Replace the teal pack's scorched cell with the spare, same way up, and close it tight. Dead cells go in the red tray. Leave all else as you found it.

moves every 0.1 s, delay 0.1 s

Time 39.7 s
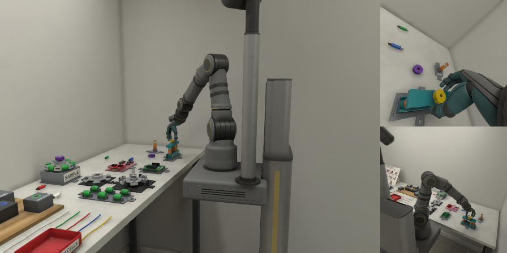C510 R475588656501600499450501587043t513511605i520567605m505567606e525495582

R499500501500532500500e488501495
R499499501501536500500
R499499502501540500500
R499498502501549500500
R499498502501557500500
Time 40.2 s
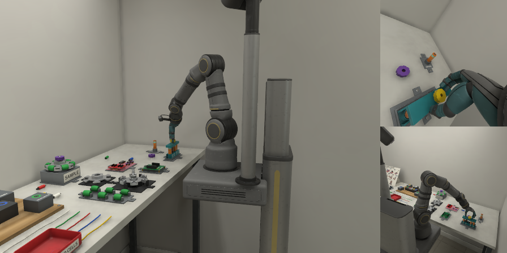C510 R475588656500600499493501600043t513511605i520567605m505567606e521495581

R499499501501563499500
R499500500501566499500
R500500500500567499500
R500501499500567499500
R500501499500566500500
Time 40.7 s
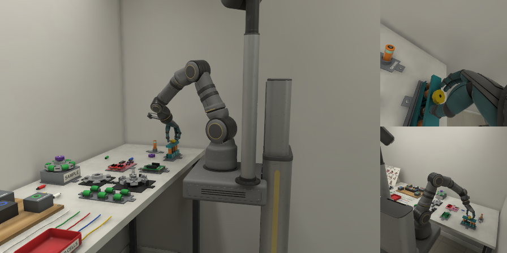C510 R475587657500600500575500567043t513511605i520567605m505567606e507501587

R499501499500566499500
R500501500500566500500e476533534
R500501500499565500500
R500500500499559500500
R500500500499550499500
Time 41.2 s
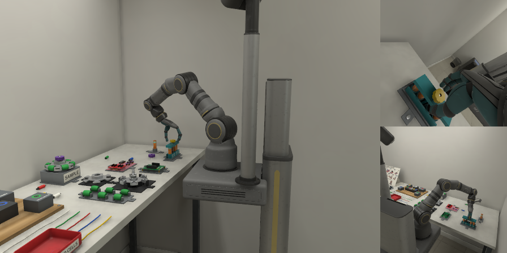C510 R475588656500600500598500478043t513511605i520567605m505567606e494513599

R500500500500533499500
R500500500
hold
hold
hold
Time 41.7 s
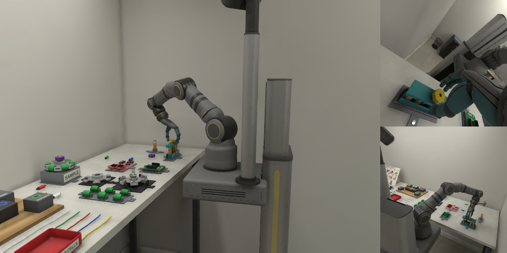C510 R475588656501600500583500444043t513511605i520567605m505567606e493520606

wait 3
R500500500
hold
hold
Rt500505499i500495500m501494499
R500500500500499500500
R500500500500498500500t500505500i500495500m500495500
Rt500504500i500495500m500495500
R500500500500498500500t500503500i500495500m500495500
R500500500500498500500t500504500i500495500m500495500
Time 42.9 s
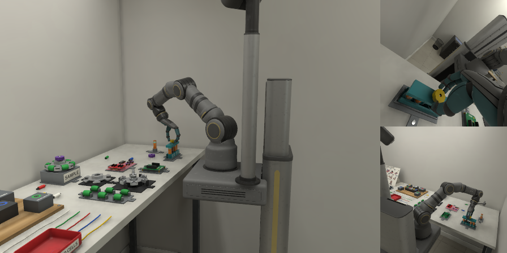C510 R475588656501600500584500445030t513517604i520560605m505559605e493520606

R500500500500498500500i500495500m500495500
R500499500500496500500t500503500i500495500m500495500
R500499500500488500500t500499500i500495500m500500499
R500500501500477500500t500506499i499498499m500498499
R499500501500461501500t501514497i499496499m500495498
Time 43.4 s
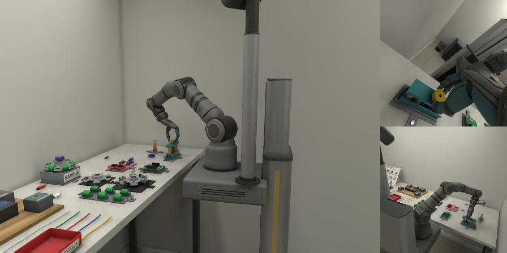C510 R475588656501600500588500453023t513519604i521554606m505555605e493519605

R500500500500447500500t501520494i498493497m499492497
R500499500500438500500t501517495i499491497m499492497e517468470
R499499500500434500500t501517495i499489497m500490497
R499499500500433500500
R499499500500433500500
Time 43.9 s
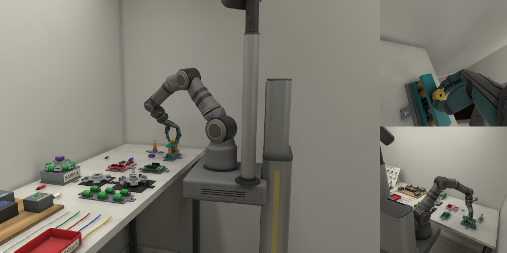C510 R475588657500600500596500529019t514522604i520555605m505553605e497509595

R499499499500433500500i498491497
R499499499500433500500
R499499499500434500500
R499500499500435500500
R499500499500442500500
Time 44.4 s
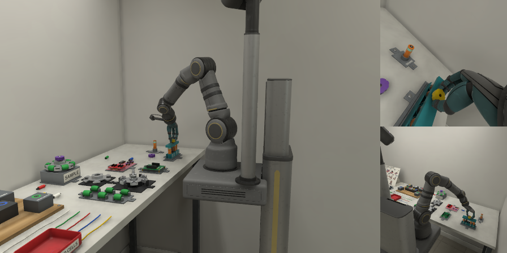C510 R475588657500600500531500595019t514522604i520555605m506553605e512498584

R499500498500450501500
R499500498500456501500
R499500499500462501500t499517495i499490497m499491496
R499500500500468500500
R499501501500473500500e511501508
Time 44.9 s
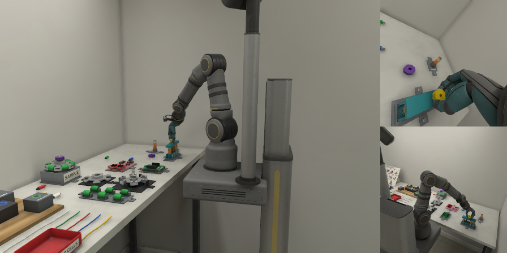C510 R475588656500600499463501593019t513522604i520555605m505554605e522495580

R499501501500475500500
R499501501500475500500
R499500500499470501500
R498500500499463501500
R497499500498455502500e519507529
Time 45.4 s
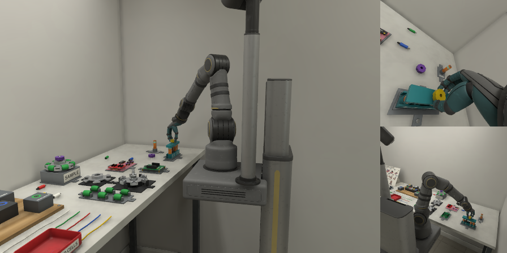C510 R476588657502600500427501568019t512522604i520555605m505554605e527495585

R496499500499447502500
R496499500498441502500
R497499500498436502500
R499499500499434501500
R500499500499433501500
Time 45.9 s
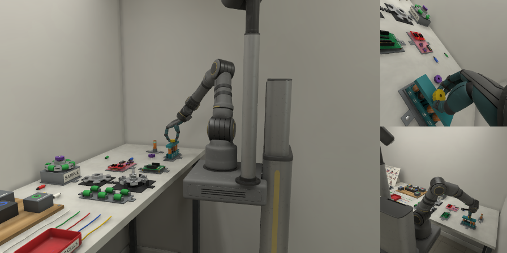C510 R475588657501600500400501500019t512522604i520554605m505553605e534500599

R500499500499434501500
R500500500499434500500
R500500500500434500500
R500499500500434500500
R500499500500434500500t502518494
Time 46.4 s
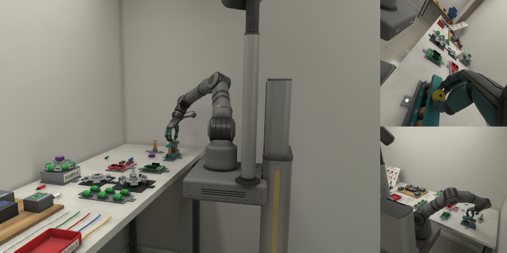C510 R475588657500600500443500418019t512522604i520554605m505553605e532514618

R499499500500440499500
R499499500500449499500
R499499499499466499500
R500499499499482499500
R500499499500493500500
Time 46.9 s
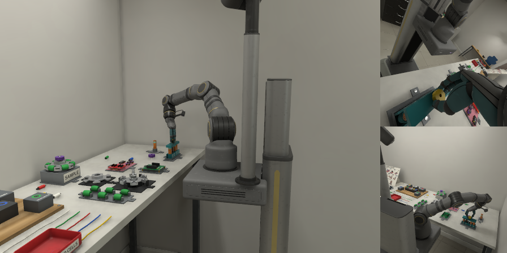C510 R475588657500600500513500401019t513522604i520554605m505553605e520525625

hold
hold
hold
R499499500500501500500t500511497i499494498m500495498
R499499500500502500500t500502500i500499500m500499500
R499499500500503500500t500499500i500501500m500501500
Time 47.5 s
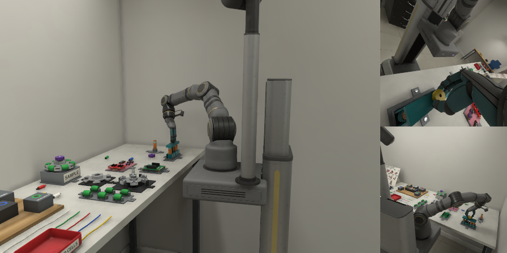C510 R475588657500600500516500401020t513522604i520555605m505553605e519526625

R500499500500506500500t500499500i500502500m500501500
R500499500500514500500t500499500i500502500m500502500
R500499500500525500500t500498500i500502500m500502500e516494499
R500499499500540500500t500493500i500507500m500509500
R500499499500553500500t500490500i500510500m500511500
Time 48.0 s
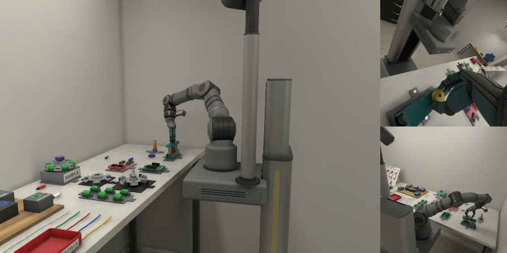C510 R475588657500600500501500400025t513519604i520557605m505556605e521524625

R500498499500562500500t500494500
R500498500499565500500
R500499500499567500500
R500499500500567501500
R500500500500567500500
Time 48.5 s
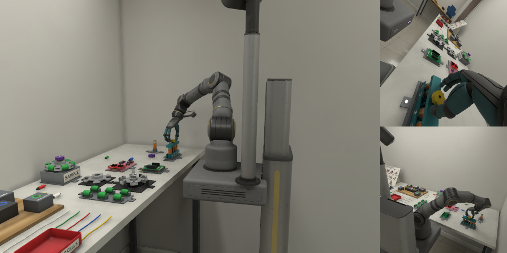C510 R475588656500600500427500432043t513511604i521567605m505567605e533513616

R500500501500567500500
R500500501500567500500
R501500501501566500500
R501500500501561500500
R501501500501556500500
